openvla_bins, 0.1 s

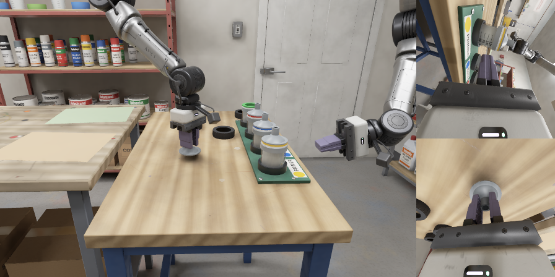R -54 10 783, 0 93 37, -59 30 -75, 17. L 290 17 697, -97 25 7, -26 -89 -37, 0. Base. Camera 1210, 0 -93 -37

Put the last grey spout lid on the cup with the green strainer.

136 116 133 128 128 128 30 128 128 128 128 128 128 1 128 128 128
